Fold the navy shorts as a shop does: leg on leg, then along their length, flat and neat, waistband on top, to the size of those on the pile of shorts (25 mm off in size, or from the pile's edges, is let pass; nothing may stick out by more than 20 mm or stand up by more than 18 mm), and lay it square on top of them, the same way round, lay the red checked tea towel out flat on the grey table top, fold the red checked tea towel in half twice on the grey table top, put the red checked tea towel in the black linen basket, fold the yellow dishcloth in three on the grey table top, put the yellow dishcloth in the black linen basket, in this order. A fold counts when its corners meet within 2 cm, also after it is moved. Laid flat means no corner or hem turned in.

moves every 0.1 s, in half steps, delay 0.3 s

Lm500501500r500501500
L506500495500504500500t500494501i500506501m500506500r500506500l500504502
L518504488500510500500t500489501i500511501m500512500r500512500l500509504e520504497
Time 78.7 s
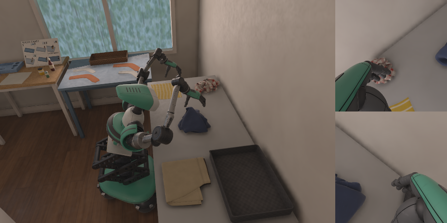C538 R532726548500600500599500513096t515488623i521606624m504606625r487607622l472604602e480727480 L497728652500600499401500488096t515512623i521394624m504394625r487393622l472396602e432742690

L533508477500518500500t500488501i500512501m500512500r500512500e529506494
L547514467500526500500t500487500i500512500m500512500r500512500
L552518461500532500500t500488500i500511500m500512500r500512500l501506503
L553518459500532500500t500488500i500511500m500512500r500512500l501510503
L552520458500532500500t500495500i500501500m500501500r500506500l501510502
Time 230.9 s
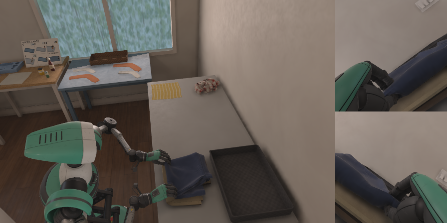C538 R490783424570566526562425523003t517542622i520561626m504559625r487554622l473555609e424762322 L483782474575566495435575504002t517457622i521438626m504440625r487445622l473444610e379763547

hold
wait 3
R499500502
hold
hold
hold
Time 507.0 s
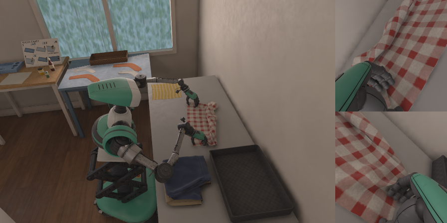C538 R536793523499600500598501522045t515517624i521576625m504577625r487578622l472580609e480760440 L534791633502600500414502551044t515482624i521423625m504424625r487422622l473421609e431735649

Lt501502500i500499500
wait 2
Rm500501501 L499510502500500500500
R500508500 L497510500503500500500
L497510500506500499500t502502501
Rt500500501 L498510499507500497500
hold
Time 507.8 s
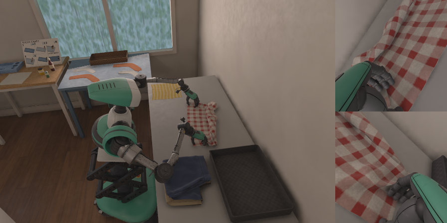C538 R536793523499600500598501522045t515517624i521577625m504576625r487578622l472580609e480761440 L535791632502600500414501551044t514483624i521423625m504423625r487422622l473421609e432735649

hold
Lt502502500i501499501
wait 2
Rt500503499i500499500m500499500r500495500l500495500 Lt500499500i500501500r500505500l500504500
Rt501510498i500495499m500497499r500494500l500494500 Lt500488498i500506499m500502500r500507500l500506500
R500510500500500500500t501520496i500490499m500495499 Lt501477495i499512498m500505499
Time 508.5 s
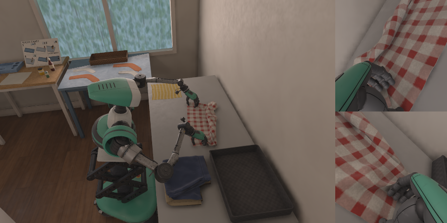C538 R536793523499600500598501522045t515517625i521577625m504577625r487578622l472580609e480760440 L535791632504600503414501551046t516484625i521424626m504423625r487422622l473421609e431735649

Rt502528492i500486497m500492498r500497500l500497500 Lt502469491i499517496m500509498l500503500
Rt502525492i500486497m500492498r500497500l500497500 L498510503502500501500t502476492i500515496m500509498r500504500l500504500
R499506502500500500500t502516494i500489497m500492499r500495500l500495500 Li500511498m500508499r500505500l500506500
Rt501508498i499492499m500494500r500494500l500494500 L499506502500500500500t501494499i500507499m500506500r500506500l500506500
R498506499m500495500r500494500l500494500 L499508502i500507499m500505500r500506500l500506500
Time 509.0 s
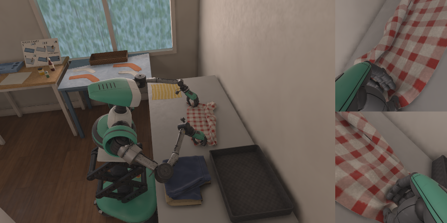C538 R536794523500600500598500521012t516540619i521565623m504569623r487571622l472573609e480761440 L535792632504600503414501551009t517458619i520438623m504430624r487429622l473427609e430735649

R498508499500500500500t500507498i499492498m500495500r500495500l500495500 L498510503500500500500t501492498i500509498m500505500r500505500l500505500
Rm500495500r500496500l500496500 Lt500493498r500505500l500505500
R501510498500500500500t501509496i500490497m500494499r500497500l500497500 L499512502500500500500t500490496i499511497m500504499r500504500l500504500
Rt501510496i500489497r500497500l500497500 L499512502t500490496i499512497m500504499r500504500l500503500
Rt501511496 Lt501489495i500513496l500502500
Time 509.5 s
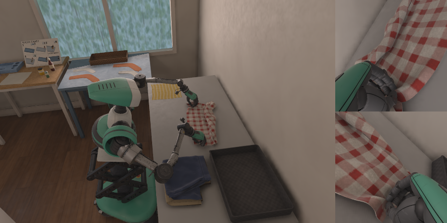C538 R536794523501600500598499521000t517547618i520561623m504562623r487562622l472564609e480761440 L535791632505600503414503551000t517454619i521440624m504439623r487438622l472437609e430735649

R500510500i500489497m501495499r500498500 L499512502499500502500t501488495m500504499l500502500
R500510500500502500500t501512495i500488496m501494499r500498500l501498500 L499512502t501486494i500514495m500505499r500502500l500502500
Rt501513494i500487496m501493498 Ll500502500
R500510500499500502500m500493498r500498500l500498500 Li499515495
Lt500485494m501504499r500502500l500502500
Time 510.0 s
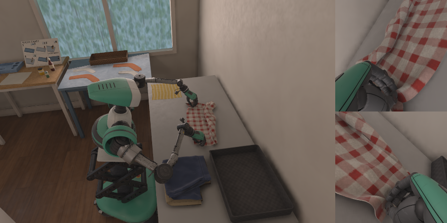C538 R536793523502600501598498521000t517547619i521560624m504561624r487559622l472561609e479761440 L535791632506600502414504551000t518454619i521441624m504441623r487442622l472440609e429735649

Rt501514494i499487495m500493498l500499500 Lt500485493
Ri499486495r500499500l500499500 Lt500484493i498516494m501505498l500502500
Rt501515493m500493497 L500512500i498517494r500502500
Rm500492497r500499500l500499500
R501510498l500499500 L500512503502500501500t501484492
Lt501483492i500518494m500506498l500501500
Rr500499500
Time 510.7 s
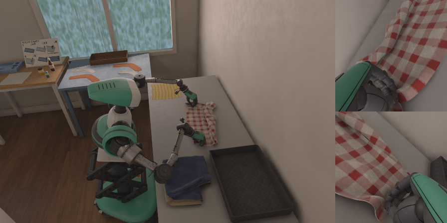C538 R536793523503600501598497521000t517547620i521560625m504560624r487556622l472558609e479761440 L534791632506600502414504551000t517454620i520441625m504443624r487446622l472444609e429735649

Ri500485495 L499512502i499518493
Lt501482491m500504498r500502500l500502500
Rl500499500 Lt502484492i497518493m500503499
Rt501516492i499485494m501493497
R499500502499500502500m501493498r500499500 L499504502
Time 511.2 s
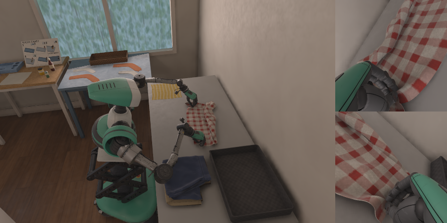C538 R536793523502600501598497521000t517547620i521560625m503559624r487555622l472557609e479761439 L535791632507600502414505551000t515450619i522443626m504447623r487447622l472445609e429735649

R499488502t502516492 L499494504498500503500t504485493i499518493m501503499
R503468502500500497500l500499500 L501476506496498502500m501504499r500501500
R503448502499500494500i498485494 L502456504493498500500l501501500
R506442502500498493500t502516492r500499500 L502448504494496498500t503484492i497519492m500505498r500502500
R510442502500498493500 L504448505495494497500l500502500
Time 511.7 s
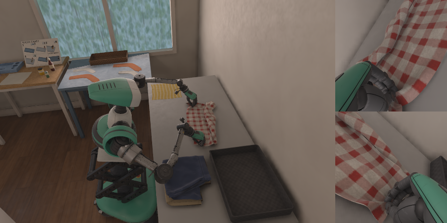C538 R536793523502600501598498521000t516548620i522559625m504556624r487554622l472556609e479761440 L534791632506600501414504551000t515450619i521443626m504447623r487449622l472447609e429735650

R514446505501498491500t502517492 L508452506495494494500
R518448505501498491500m500494497 L511454505495496494500m500505498l500501500
R518458505503498492500 L509462504495496497500
R514470505i499484494l500499500 L508472503497496498500
R506488502501500498500 Lt505484492r500498500l500498500
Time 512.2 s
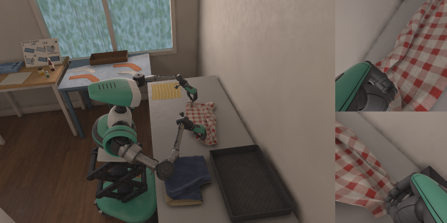C538 R539777524509600501597491522000t516548620i521559625m504556624r487553622l472556609e483756442 L536777634509599496412510547000t513449620i519445626m504448623r487451622l472449609e428733650

Rm501493497
hold
R500498500r500499500 L500498500t505485491
Li501517493
L497500500500498500500t504490493i502514495m500502499r500498500l500498501
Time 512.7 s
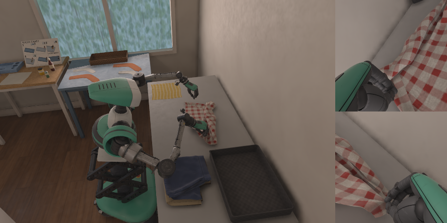C538 R542772525512599503597488523000t516548620i522559625m504556625r487553622l472555609e484754443 L537772634511599494412512545000t513449620i519445626m503448624r487449622l472447609e428732650

L490506503500492503500t501509500i502497500m500492501r500492500l498488502
L485508507500488503500t500530505i502478503m499480503r500475501l498478501
L485508507502488504500t500535505i501470502m500471503r500471500l500476500
L485508507502488504500t500533503i499478500m501479501r500480499l501483499
L485508507502488504500t500518500i498488498m501488499r500491499l501489498
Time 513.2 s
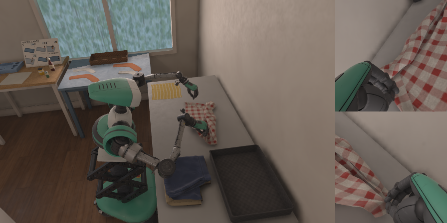C538 R542772525512599503597488523000t516548620i522559625m504556625r487552622l472555609e484754443 L536773635510599495410511542000t514452619i523444626m503444624r487444622l471440611e427732650

L485508507502486504500i498497499r500497499l501494499
L484508508500486503500t500502500i499499499l501497499
L485510507500488503500
L485510507502488504500t500500501
L485508507502488504500
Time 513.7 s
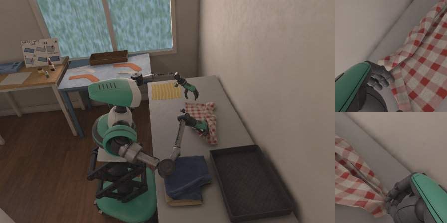C538 R542772525512599503597488523000t516548620i522559625m504556625r487552622l472555609e484754443 L533775637507600497406508532057t514489623i522416627m504418626r487418622l472416609e423732651

L485508507502488504500t501499501i500501500
L485508507502486504500
L485508507502486504500
L488506506500490503500
hold
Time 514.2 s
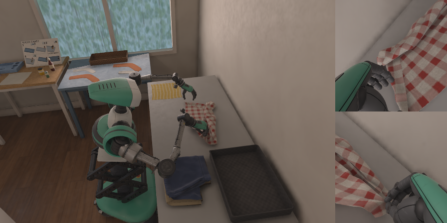C538 R542772525512599503597488523000t516548620i522559625m504556625r487552622l472555609e484754443 L528778639504600499402504520057t515489624i521417626m504417625r487417621l472415609e419732652

hold
hold
L508504499502504501500t500495500i500504500m500505500r500505500l500505500
L518508498504512501500
L528516495508520499500t499500500i500500499m500501500
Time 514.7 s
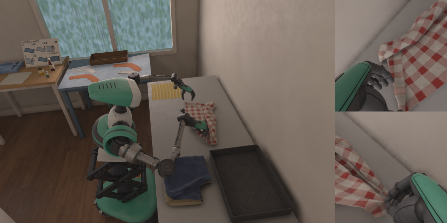C538 R542772525512599503597488523000t516548620i522559625m504556625r487552622l472555609e484754443 L526779640502600500401502514056t515489625i521418626m504417625r487417621l472415609e418732653

L531524495510524497500t500493499i500504499m500502499
L525530496510524497500t500499500i500502500m500501500
L518534498508522499500t500494500i500504500m500502500
L512532501508516499500t500502500i499500500
L506524499506510499500i500499500
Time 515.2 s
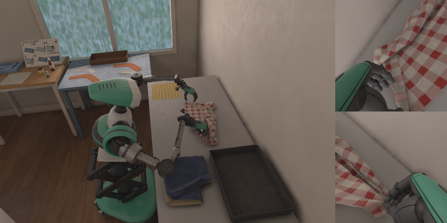C538 R542772525512599503597488523000t516548620i522559625m504556625r487552622l472555609e484754443 L532783639503600505404502528046t515483624i521422625m504421625r487422621l472420609e424733651

L500514500
L500504500t500501500
hold
hold
hold
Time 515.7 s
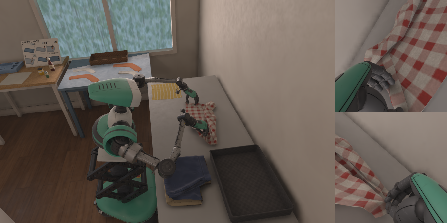C538 R542772525512599503597488523000t516548620i522559625m504556625r487552622l472555609e484754443 L535789640504599510408500538046t515484624i521423625m504423625r487422621l472420609e427735650

hold
L500500500
L500502500
hold
L500502500
L500502500
L500502500
L500502500
L498504499
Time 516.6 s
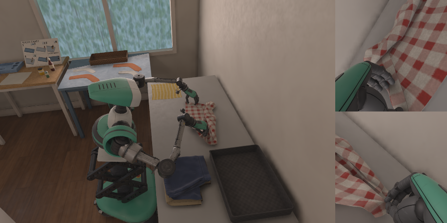C538 R542772525512599503597488523000t516548620i522559625m504556625r487552622l472555609e484754443 L535790640504599510408500538046t515484624i521423625m504423625r487422621l472420609e428735650

hold
L499502502
hold
hold
hold
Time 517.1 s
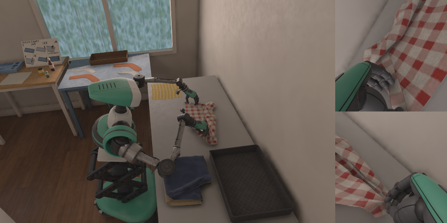C538 R542772525512599503597488523000t516548620i522559625m504556625r487552622l472555609e484754443 L535791639505599510408501538046t515484624i521423625m504423625r487422621l472420609e428735650

L499502504
L499502509
L499502512i499501500
L500502514
L498502516
L497500518
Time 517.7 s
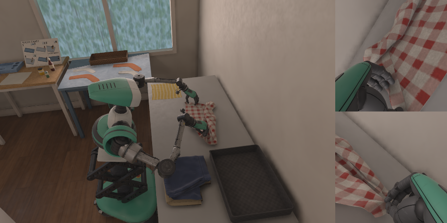C538 R542772525512599503597488523000t516548620i522559625m504556625r487552622l472555609e484754443 L535791641505599510408501538046t515484624i521422625m504423625r487422621l472420609e428736650

L499500519i500501500
L499500519
L498500516
L498500516i501500500
L500500517
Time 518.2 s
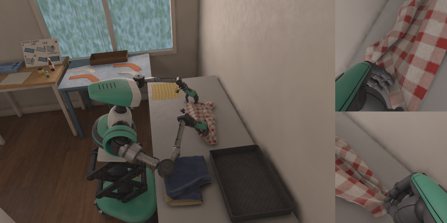C538 R542772525512599503597488523000t516548620i522559625m504556625r487552622l472555609e484754443 L534791644505599510408501538046t515484624i520423625m504423625r487422621l472420609e427736650

L500500517
L498500516
L498502513
L498500513
L499500512i499501500
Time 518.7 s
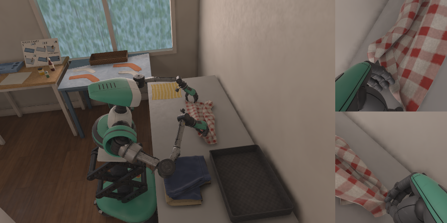C538 R542772525512599503597488523000t516548620i522559625m504556625r487552622l472555609e484754443 L534791649505599510408501538046t515484624i522423625m504423625r487422621l472420609e427736650

hold
hold
hold
hold
L500500503
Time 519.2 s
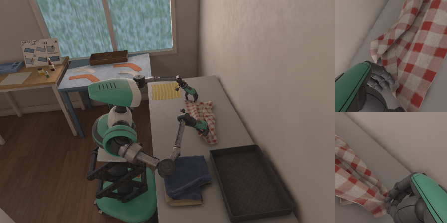C538 R542772525512599503597488523000t516548620i522559625m504556625r487552622l472555609e484754443 L534791652505599509408501538046t515484624i521423625m504423625r487422621l472420609e427736650

L499502509
L498502513
L497500515
L497500515
L498500516
L498500513
L499500512
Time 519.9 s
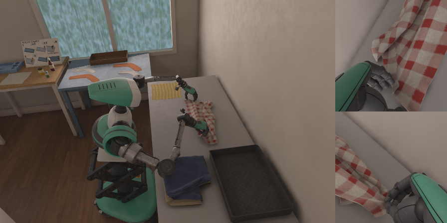C538 R542772525512599503597488523000t516548620i522559625m504556625r487552622l472555609e484754443 L534791654505599509408501538046t515484624i521423625m504423625r487422621l472420609e427736650

L499500509
hold
hold
L499490504499496502500t500502500i500498500m500498500r500498500l500498500
L498478506496492502500t500503500i500497500m500497500r500497500l500497500
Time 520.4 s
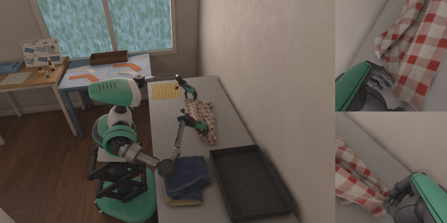C538 R542772525512599503597488523000t516548620i522559625m504556625r487552622l472555609e484754443 L533791657505599509408501538046t515484624i521423625m504423625r487422621l472420609e428736650

L499466504493484500500t500504500i500496500m500496500r500496500l500496500
L499462502490478500500
L495472494492474501500
L494486484494470501500
L494494474494468501500
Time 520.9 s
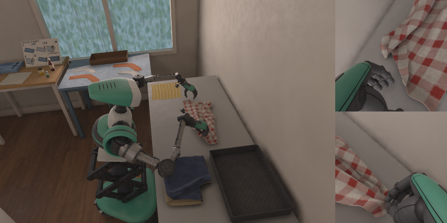C538 R542772525512599503597488523000t516548620i522559625m504556625r487552622l472555609e484754443 L533785658503600505404502528053t515487624i521419625m504419625r487418621l472416609e427735650

L494496464494470501500
L493496465497476500500
L495498472497482500500
L497500483
L499500494
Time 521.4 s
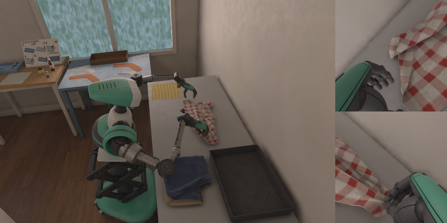C538 R542772525512599503597488523000t516548620i522559625m504556625r487552622l472555609e484754443 L531783651501600501400501502054t515488624i521419625m504419625r487418621l472416609e422734652

L500500500500500500500
hold
hold
R497502500 L492502494500498500500t500496500i500503500m500503500r500503500l500503500
R496504502 L484508491500494500500t500494500i500505500m500505500r500505500l500506500
R495506504 L483512490500494500500i500505500m500505500r500505500
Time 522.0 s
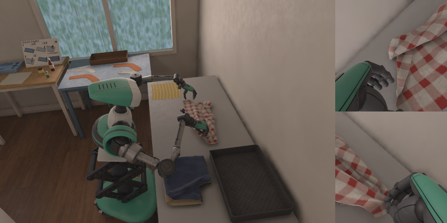C538 R542772525512599503597488523000t516548620i522559625m504556625r487552622l472555609e484754443 L531783649501600500400501498054t515488624i521419625m504419625r487418621l472416609e422734652

R495506507 L485514490500494500500i500502500m500501500
R495508507 L487516491499494502500t501488498i500506499m500503499r500502500
R497510505 L490518493499496502500t500498500i500502500m500501500
R497510505 L493520495500496500500t500492499i500506500m500504500
R497510505 L495520497t499506501i500498501m500500501
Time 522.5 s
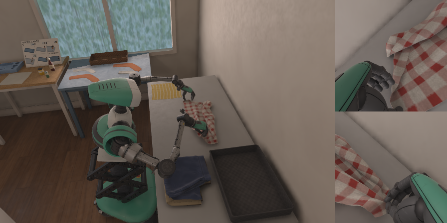C538 R541773526512599503597488523000t516548620i522559625m504556625r487552622l472555609e483755443 L528785647501600500400501494044t515482624i521424625m504423625r487423621l472422609e419734652

L497512498i500498500
R497502500 Lm500499500
L500500500
hold
hold
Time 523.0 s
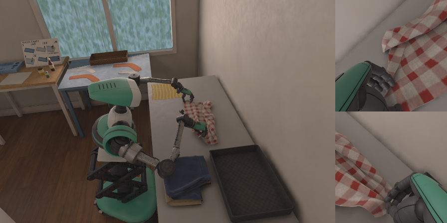C538 R540775527512599503597488523000t516548620i522559625m504556625r487552622l472555609e483756443 L526790646501600500400501491040t515481624i521426625m504425626r487424621l472422609e418735652

L500502500
L500506500
L500508500
L500506500
L498506499
L498508499
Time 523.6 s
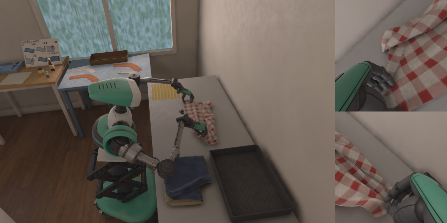C538 R540775527512599503597488523000t516548620i522559625m504556625r487552622l472555609e483756443 L526791646501600500400501491042t515482624i521425625m504425625r487424621l472422609e418735652

Lt501500500m500499500
hold
R502500501 Lt501500500m501499501
L500510500
hold
L498508499
Lt501499500m500498501
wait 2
